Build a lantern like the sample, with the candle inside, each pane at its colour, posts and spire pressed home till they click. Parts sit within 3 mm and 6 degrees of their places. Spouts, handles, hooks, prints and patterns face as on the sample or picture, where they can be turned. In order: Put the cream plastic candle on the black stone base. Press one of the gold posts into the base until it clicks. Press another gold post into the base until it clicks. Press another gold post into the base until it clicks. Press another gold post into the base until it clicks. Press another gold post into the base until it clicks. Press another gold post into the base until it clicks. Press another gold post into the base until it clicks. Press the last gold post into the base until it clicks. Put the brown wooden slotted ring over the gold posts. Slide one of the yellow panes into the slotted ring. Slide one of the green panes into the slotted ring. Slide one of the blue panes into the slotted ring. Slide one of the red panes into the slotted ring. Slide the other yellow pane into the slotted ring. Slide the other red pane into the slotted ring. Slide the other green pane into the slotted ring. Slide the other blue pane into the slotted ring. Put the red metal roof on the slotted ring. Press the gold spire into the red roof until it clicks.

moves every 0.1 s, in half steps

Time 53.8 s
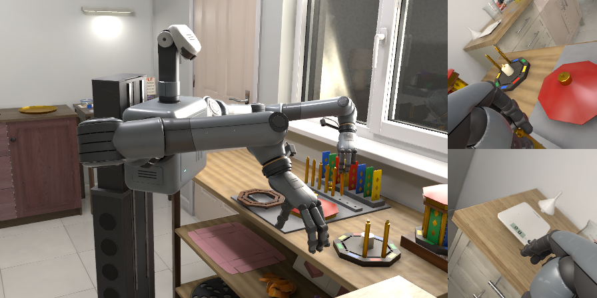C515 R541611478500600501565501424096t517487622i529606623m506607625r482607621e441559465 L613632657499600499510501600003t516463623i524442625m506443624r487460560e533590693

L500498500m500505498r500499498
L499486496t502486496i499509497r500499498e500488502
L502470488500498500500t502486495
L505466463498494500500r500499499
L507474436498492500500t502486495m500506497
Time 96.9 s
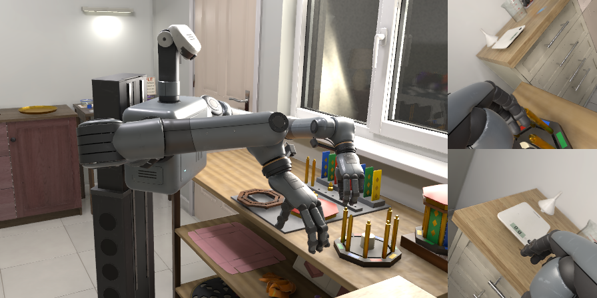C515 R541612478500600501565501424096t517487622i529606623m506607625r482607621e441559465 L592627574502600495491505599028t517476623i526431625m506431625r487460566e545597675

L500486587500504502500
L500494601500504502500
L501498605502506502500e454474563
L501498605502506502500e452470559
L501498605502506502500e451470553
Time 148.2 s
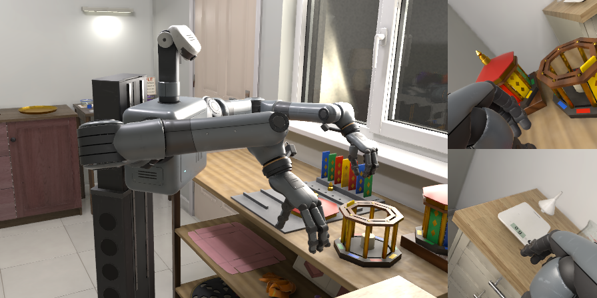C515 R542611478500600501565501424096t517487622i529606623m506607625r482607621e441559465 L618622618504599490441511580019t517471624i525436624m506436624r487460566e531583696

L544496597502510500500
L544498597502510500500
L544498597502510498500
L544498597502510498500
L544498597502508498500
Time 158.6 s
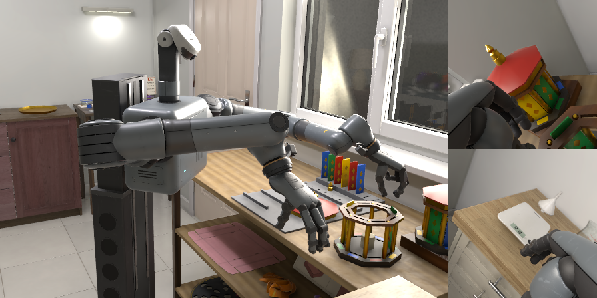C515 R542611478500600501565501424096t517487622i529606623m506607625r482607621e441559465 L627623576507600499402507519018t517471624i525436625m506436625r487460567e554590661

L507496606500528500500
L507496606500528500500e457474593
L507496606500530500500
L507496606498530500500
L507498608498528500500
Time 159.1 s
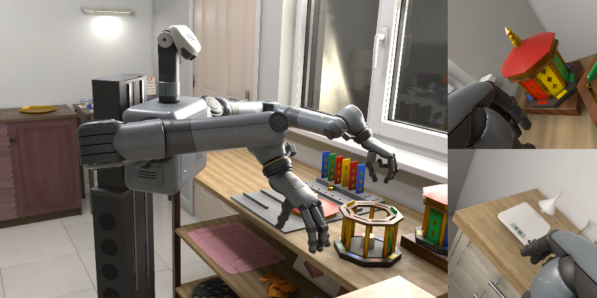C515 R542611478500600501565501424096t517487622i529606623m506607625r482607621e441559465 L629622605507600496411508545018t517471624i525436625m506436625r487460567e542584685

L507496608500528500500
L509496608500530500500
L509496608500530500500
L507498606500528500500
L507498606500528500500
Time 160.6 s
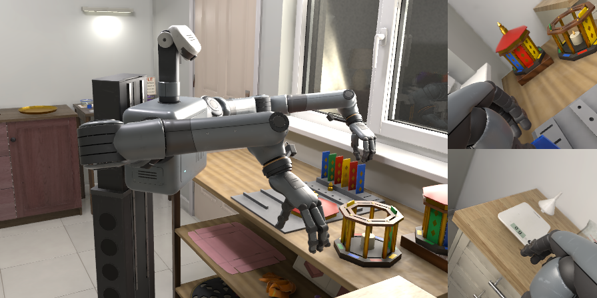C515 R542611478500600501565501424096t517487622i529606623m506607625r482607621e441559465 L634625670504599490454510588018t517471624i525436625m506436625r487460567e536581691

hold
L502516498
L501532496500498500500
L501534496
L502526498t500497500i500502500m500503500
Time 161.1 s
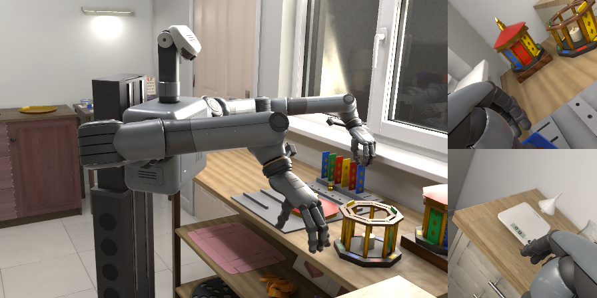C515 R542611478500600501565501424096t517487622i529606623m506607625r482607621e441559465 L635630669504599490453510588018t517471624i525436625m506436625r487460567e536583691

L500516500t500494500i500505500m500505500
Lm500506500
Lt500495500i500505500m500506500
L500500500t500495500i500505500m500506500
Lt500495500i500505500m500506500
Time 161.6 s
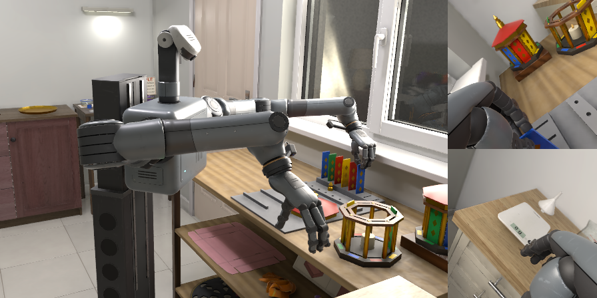C515 R542611478500600501565501424096t517487622i529606623m506607625r482607621e441559465 L635632669504599490453510588004t517464624i524443625m506444625r487460567e536584691

Li499505500m500502500
Lt501493498i500503499m500504498
Lt502481492i499508496m500509494r500500498
L500498500t504471487i499513494m500514492r500500497
L498484502t504470485i499514493m500515491r500500497
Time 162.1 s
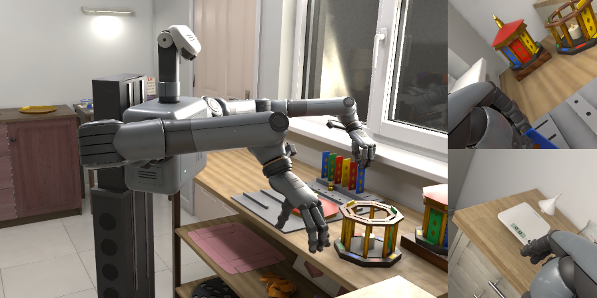C515 R542611478500600501565501424096t517487622i529606623m506607625r482607621e441559465 L635633669504599490453510588000t516461623i524446624m506446625r487460565e536584691

L498466502i499515494m500516492r500500497
L496458503r500500497
L496460503m500516491r500500497
L498476502
L500492502i499515493r500500497
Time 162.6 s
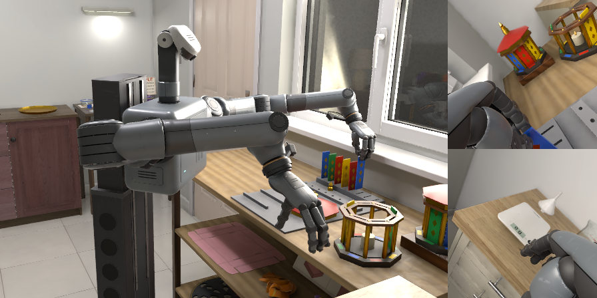C515 R542611478500600501565501424096t517487622i529606623m506607625r482607621e441559465 L634624670504599491453510588000t516460623i524445625m506446625r487460560e536580692

hold
hold
L495492482500504500500r500499498
L488482461500510500500
L481474438500518500500
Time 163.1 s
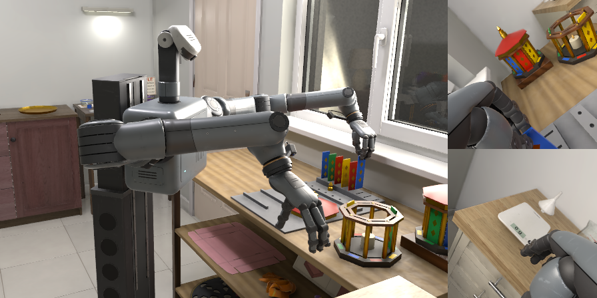C515 R542611478500600501565501424096t517487622i529606623m506607625r482607621e441559465 L633622666504599490456510589000t516460623i524445624m506446625r487459557e536580692

L477470421500526500500r500498499
L473468407500530500500e507490493
L472468403500532500500
L470468403500532500500
L470468401498532502500
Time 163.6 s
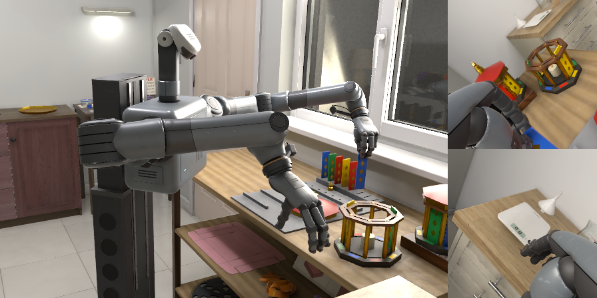C515 R542611478500600501565501424096t517487622i529606623m506607625r482607621e441559465 L626614642502600490482510598000t516460623i524445624m506446625r486457556e538579689

L472468403498532502500
L472468401500532500500
L472468403500532500500e531492461
L470466403498532500500
L470466403498532500500
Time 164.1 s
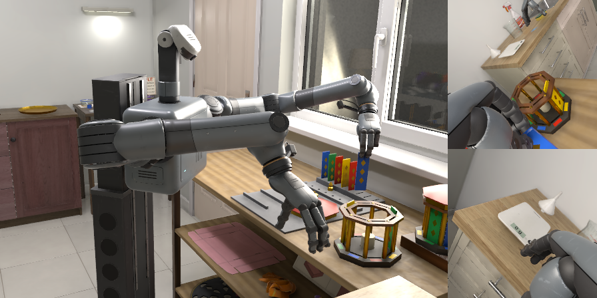C515 R542611478500600501565501424096t517487622i529606623m506607625r482607621e441559465 L617605616498599490513510599000t516460623i524445624m506446625r486457556e546578679

L472468401500532500500
L472468403500530500500
L470468401498530500500
L470472401498532500500
L470476401500532500500e527480419
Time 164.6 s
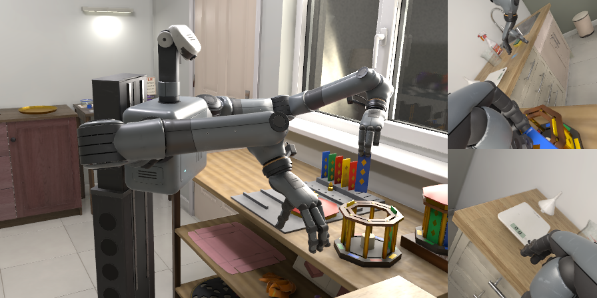C515 R542611478500600501565500424096t517487622i529606623m506607625r482607621e441559465 L609596589495599490541511590000t516460623i524445624m506446625r486457556e555577661

L471484399500532500500e522478414
L469490397500532500500
L469496397500532500500
L470500401500530500500
L473506411500526498500
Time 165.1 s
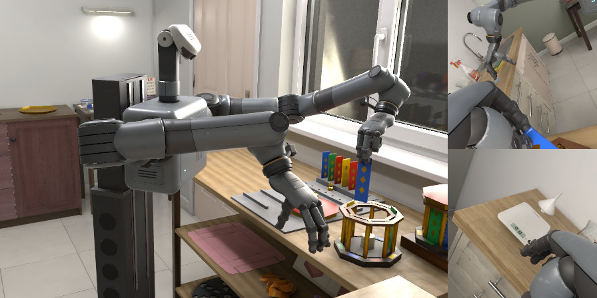C515 R542611478500600501565501424096t517487622i529606623m506607625r482607621e441559465 L600594562492599493566511574000t516460623i524445624m506446625r486457556e559572635

L478512428500522498500
L486520456500516500500
L493526481500510500500
L499520496
hold
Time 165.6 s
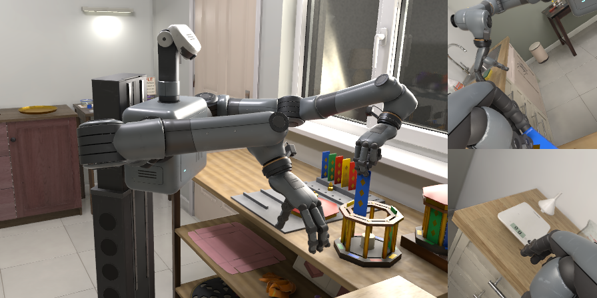C515 R542611478500600501565501424096t517487622i529606623m506607625r482607621e441559465 L597599550491599494576510564000t516460623i524445624m506446625r486457556e557571622

hold
hold
hold
hold
L500506502
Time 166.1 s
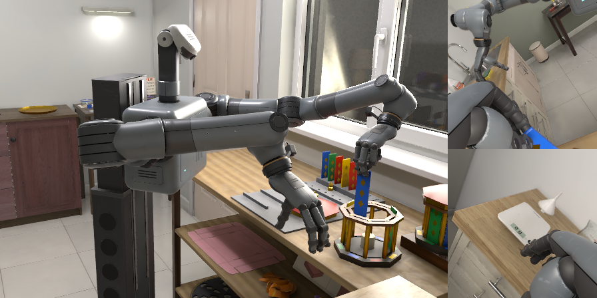C515 R542611478500600501565501424096t517487622i529606623m506607625r482607621e441559465 L597599551492599494576510565000t516460623i524445624m506446625r486457556e557572623

L500512502498500500500t505472486i499516492
L500518500
L500520500
L498514500
hold
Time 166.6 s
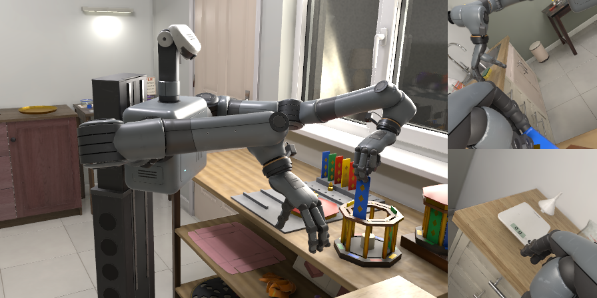C515 R542611478500600501565501424096t517487622i529606623m506607625r482607621e441559465 L597603551491599493576511565000t517460623i524445624m506447625r486457556e557574624

hold
L500520500
L500542500500500498500e503514510
L500558500
L500564500
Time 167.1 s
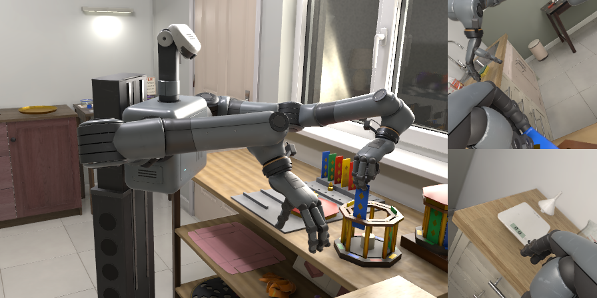C515 R542611478500600501565501424096t517487622i529606623m506607625r482607621e441559465 L597611551492599493576511565000t517460623i524445624m506447625r486457556e557577626

L500570500500502500500
L500568498
L500560498
L500546500
L500532500500500498500
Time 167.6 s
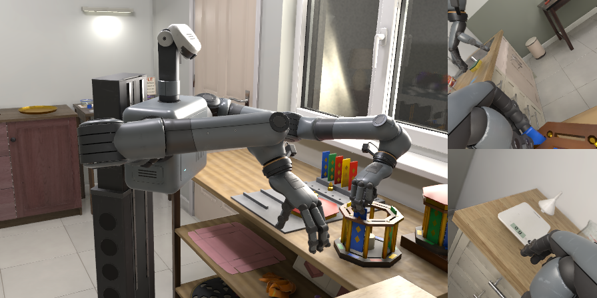C515 R542611478500600501565501424096t517487622i529606623m506607625r482607621e441559465 L597628550492599493576511564000t517460623i524445624m506447625r486457556e557585625

L500524500
L500512500
hold
hold
L500504500
Lt503478491i499512495m500511494
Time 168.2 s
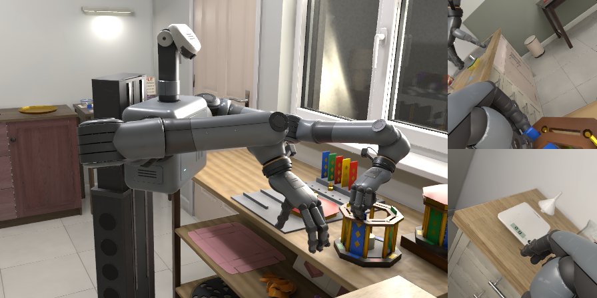C515 R542611478500600501565501424096t517487622i529606623m506607625r482607621e441559465 L597630550493599493576510564000t517460623i524445624m506447625r486457556e556587625

Lt501492497i500504498m500504498
L500502500t500501500i500499500m500499500
Lt500501500i500499500m500499500
Lt500502500i500499500m500499500
Lt500503500i500498500m500498500
Lt500506500i501494500m500493499r500501502
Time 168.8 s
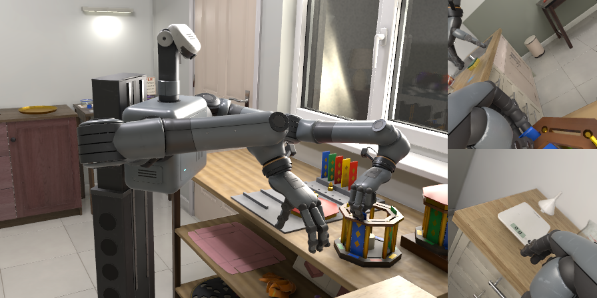C515 R542611478500600501565501424096t517487622i529606623m506607625r482607621e441559465 L597630550493599493576510564003t517462623i524442624m506443625r486457556e556587625

Lt500510500i501493500m500491499r500501505
Lt500511501m500494500r500501505
Lt500510501i500498500r500501505
Lt500509501r500501505
Lr500501505
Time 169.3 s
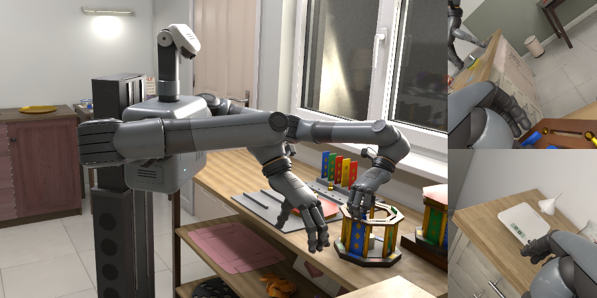C515 R542611478500600501565501424096t517487622i529606623m506607625r482607621e441559465 L597631550493599493576510564022t517474623i525436624m506436625r487459564e556587625

L500498502t500500501
L500482500t500496500
L500468502
L503466518500496500500
L508472539500488500500e510494555
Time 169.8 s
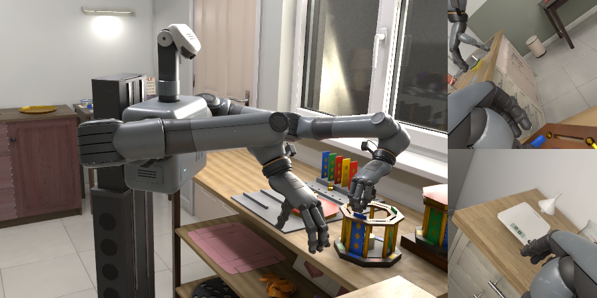C515 R541612478500600501565501424096t517487622i529606623m506607625r482607621e441559465 L597625553493599493575510566019t517471623i525436624m506436625r487459566e557585627

L518484570498480500500t500499500
L523490592498474502500
L523494602498470502500
L523498604500470500500
L525498604500470500500
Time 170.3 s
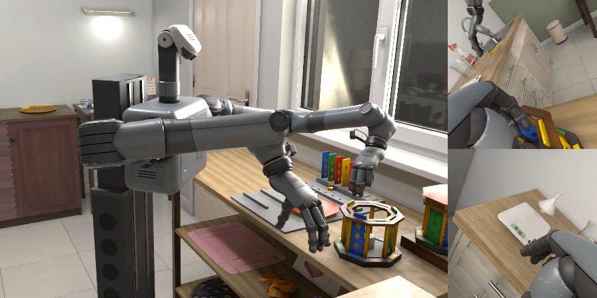C515 R542611478500600501565501424096t517487622i529606623m506607625r482607621e441559465 L604623578495599490555511583018t517471623i525436624m506436625r487459566e556588654

L525498604500468502500e474496589
L525498606500468502500
L525498606500470500500
L525498606500470500500
L523496604500470502500
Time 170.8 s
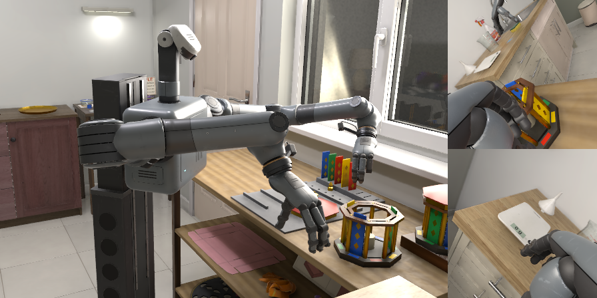C515 R542611478500600501565501424096t517487622i529606623m506607625r482607621e441559465 L611622607498599489529511595018t517471623i525436624m506436625r487459566e548587676

L523496604500470502500e465486555
L525498604500470500500e465480551
L525498604500468500500e468480545
L525498604500468500500e469484539
L525496604500470500500e470486533
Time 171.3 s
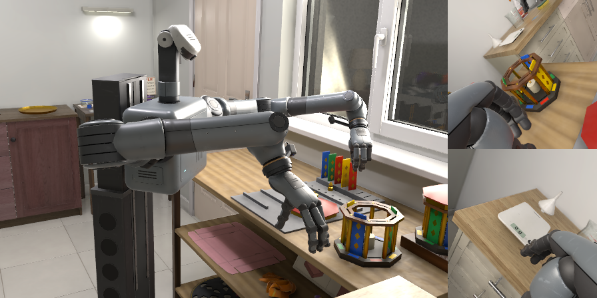C515 R542611478500600501565501424096t517487622i529606623m506607625r482607621e441559465 L618622635500599489500511599018t517471623i525436624m506436625r487459566e538583689

L523498604500470500500e474486528
L525498604500470500500e475484524
L525498606500470500500
L525496604500468500500
L523498604500468502500
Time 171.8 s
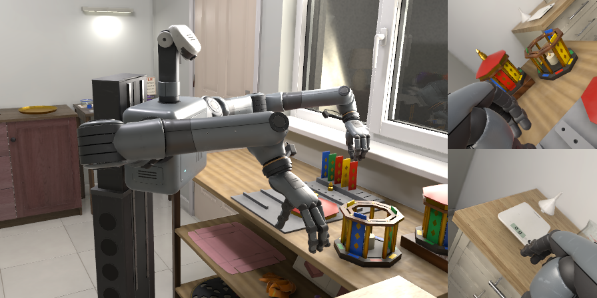C515 R542611478500600501565501424096t517487622i529606623m506607625r482607621e441559465 L625621663503599489471512595018t517471623i525436624m506436625r487459566e532579695

L521502594500472500500
L520508582500476500500
L514518555502482500500
L508524527502488500500
L501518510
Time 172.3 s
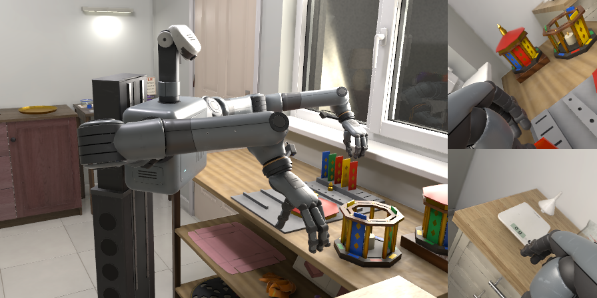C515 R542611478500600501565501424096t517487622i529606623m506607625r482607621e441559465 L629625679505599489454511588018t517471623i525436624m506436625r487459566e532580695

hold
L500500500
hold
hold
L502514498
L502530498500498500500
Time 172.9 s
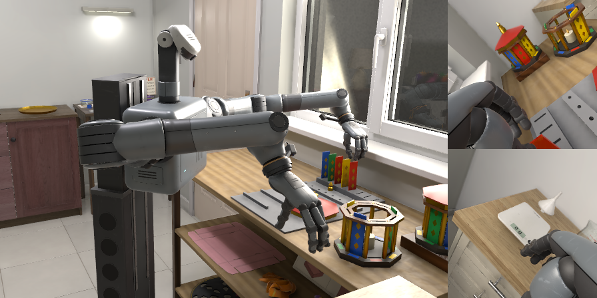C515 R542611478500600501565501424096t517487622i529606623m506607625r482607621e441559465 L630627679505599490454511588018t517471623i525436624m506436625r487459566e532581695

L502534498
L502526498t500499500i500501500m500502500
L500516498t500496500i500504500m500505500
L500508500m500505500
Lt500496500i500504500m500505500
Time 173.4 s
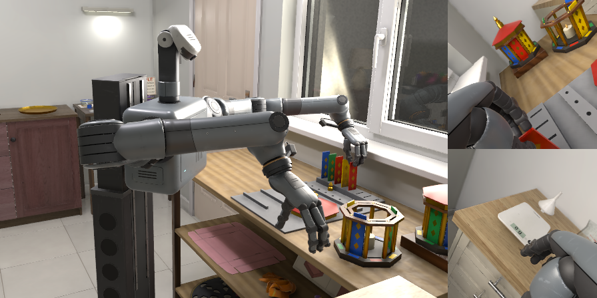C515 R542611478500600501565501424096t517487622i529606623m506607625r482607621e441559465 L630633679505599490454511588011t517467623i525440624m506441625r487459566e532583695

Lt500497500i500504500m500505500
Lt499497500i500504500m500505500
Lt499497500i500504500m500505500
Lt500496500i500505500m500504500
Lt500501500i500505500m500501499
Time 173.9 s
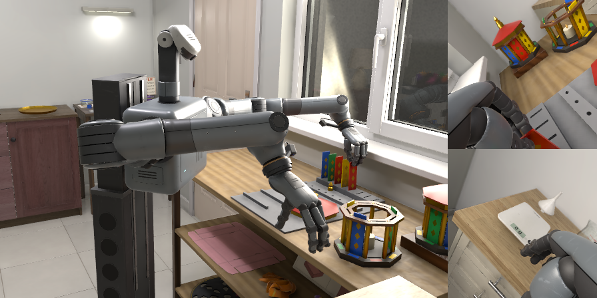C515 R542611478500600501565501424096t517487622i529606623m506607625r482607621e441559465 L630632679505599490454511588002t517464624i524446625m506446626r487459566e532583695

Lt501496499i500501499m500503498
Lt502484494i500505497m500508495r500500498
L500498500t503473489i499510495m500513494r500500497
L498486500t504471486i499513494m500515492
L498470502t504472487r500500497e500482502
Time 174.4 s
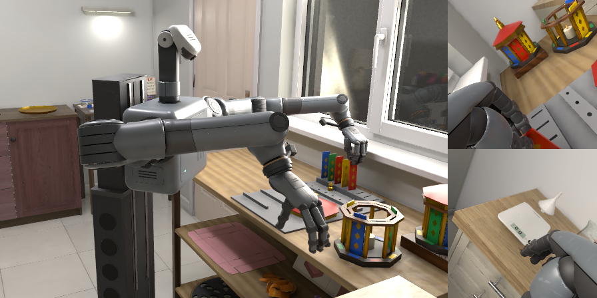C515 R542611478500600501565501424096t517487622i529606623m506607625r482607621e441559465 L630631679505599490454511588000t517461623i524447624m506447625r487459564e532583695

L497460505i499513494m500515491r500500497
L497460505r500500497
L498472502r500500497
hold
Lm500515492r500499497
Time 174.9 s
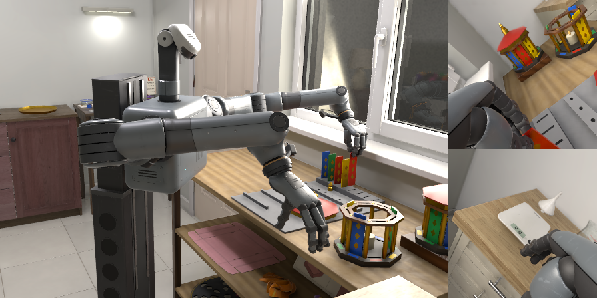C515 R542611478500600501565501424096t517487622i529606623m506607625r482607621e441559465 L630624679505599490454511588000t517462623i524447624m506448624r487459559e532579696

hold
L498500498
L496494486500502500500r500499499
L494486469500504500500
L490480445500508500500
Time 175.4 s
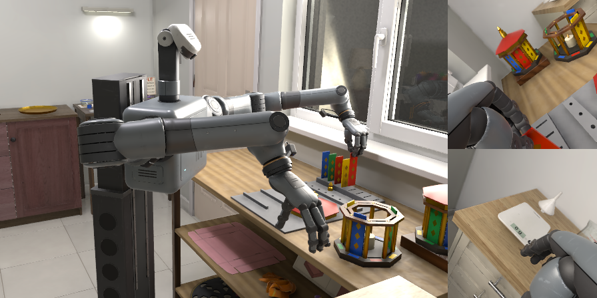C515 R542611478500600501565501424096t517487622i529606623m506607625r482607621e441559465 L629622675504599490456511589000t517462623i524447624m506448625r486458557e531579696

L485474423500512500500
L483472409502514500500
L482472404502514500500e504488499
L482472404500516500500e509490495
L482470404500516500500e515496490
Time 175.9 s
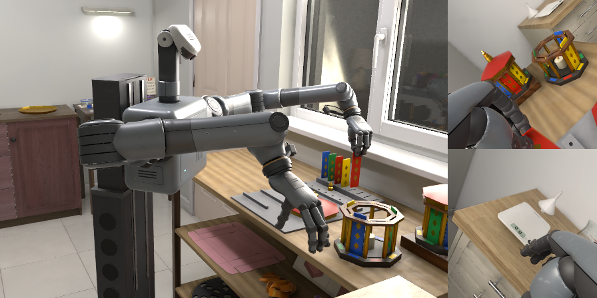C515 R542611478500600501565501424096t517487622i529606623m506607625r482607621e441559465 L624614650503599491468510594000t517462623i524447624m506448625r486458557e531577696

L482470402500514500500e514496486
L480472402500514500500
L480470402500516500500
L482472402500516500500
L482472404500514500500
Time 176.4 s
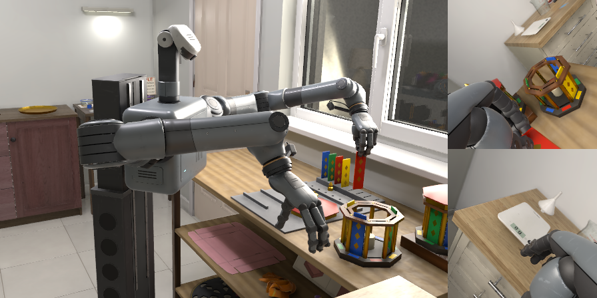C515 R542611478500600501565501424096t517487622i529606623m506607625r482607621e441559465 L618607623502600491482509598000t517462623i524447624m506448625r486458557e537577691

L482472404500514500500
L482472404500516500500
L482472402500516500500e536498454
Re498496500 L482472404500514500500e535492451
L482470404500514500500
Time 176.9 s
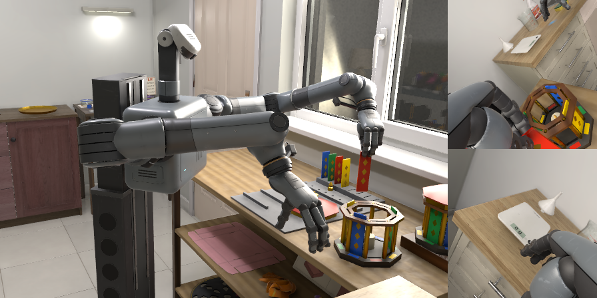C515 R542612478500600501565501424096t517487622i529606623m506607625r482607621e441559465 L613599597501600492496508600000t517462623i524447624m506448625r486458557e547577679

L481472410500514500500
L482474416500514500500
L487486435500510500500
L492498457500508500500
L497514478
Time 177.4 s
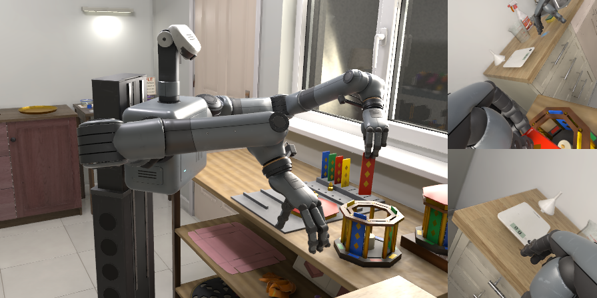C515 R542611478500600501565501424096t517487622i529606623m506607625r482607621e441559465 L609595579500600492506508599000t517462623i524447624m506448625r486458557e553577666

L499528494500504498500
L500524500
L500510502
hold
hold
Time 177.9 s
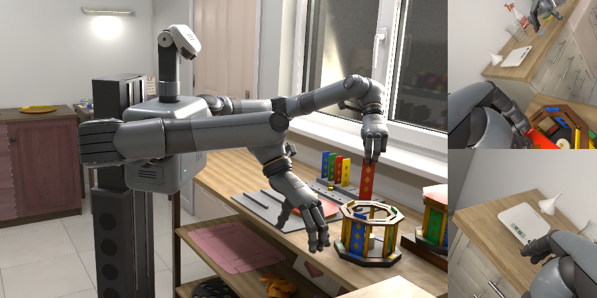C515 R542611478500600501565501424096t517487622i529606623m506607625r482607621e441559465 L609599579500600492508508599000t517462623i524447624m506448625r486458557e553579666

L500504500
L500512502
L500520502
L500520500
L498514498
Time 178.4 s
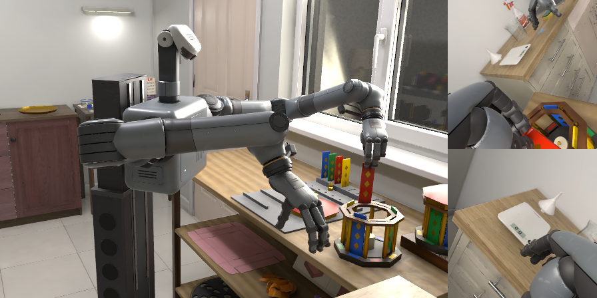C515 R542611478500600501565501424096t517487622i529606623m506607625r482607621e441559465 L609603579500600492508508599000t517462623i524447624m506448625r486458557e553580666

L498504500
hold
hold
L500520500e499500504
L500542500
